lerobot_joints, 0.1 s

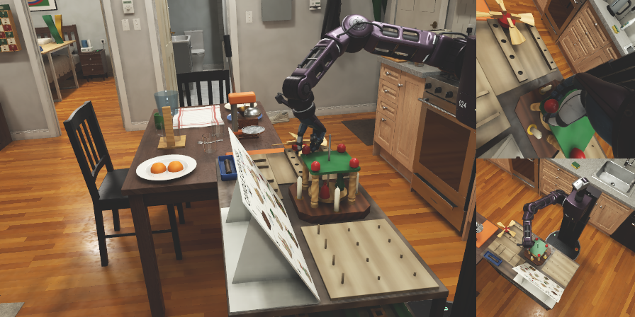R joints 109 17 -137 73 129 -81 -167, 522 -142 167, 24 10 -97, -88 -40 -26, 33, tips 13 16 105, 20 62 105, 6 62 105, -8 34 55, -18 33 50. Torso joints 755. Base. Camera 792 913 617, -5 -91 -40, -100 8 -5
{"j1.pos": 108.9, "j2.pos": 17.3, "j3.pos": -136.9, "j4.pos": 73.0, "j5.pos": 128.6, "j6.pos": -80.9, "j7.pos": -167.2, "grip.pos": 41, "thumb_x.pos": 12.6, "thumb_y.pos": 16.3, "thumb_z.pos": 104.8, "index_x.pos": 19.7, "index_y.pos": 62.1, "index_z.pos": 104.9, "middle_x.pos": 5.7, "middle_y.pos": 62.4, "middle_z.pos": 104.9, "ring_x.pos": -8.3, "ring_y.pos": 33.8, "ring_z.pos": 55.4, "little_x.pos": -18.0, "little_y.pos": 32.7, "little_z.pos": 49.9, "t1.pos": 755.1, "forward.pos": 0.0, "left.pos": 0.0, "turn_left.pos": 0.0}

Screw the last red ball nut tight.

{"j1.pos": 108.9, "j2.pos": 17.3, "j3.pos": -136.9, "j4.pos": 73.0, "j5.pos": 128.6, "j6.pos": -80.9, "j7.pos": -167.0, "grip.pos": 34, "thumb_x.pos": 12.6, "thumb_y.pos": 22.3, "thumb_z.pos": 103.8, "index_x.pos": 19.7, "index_y.pos": 58.0, "index_z.pos": 104.9, "middle_x.pos": 5.7, "middle_y.pos": 58.4, "middle_z.pos": 104.9, "ring_x.pos": -8.3, "ring_y.pos": 33.8, "ring_z.pos": 55.5, "little_x.pos": -17.5, "little_y.pos": 32.8, "little_z.pos": 49.1, "t1.pos": 755.1, "forward.pos": 0.0, "left.pos": 0.1, "turn_left.pos": 0.0}
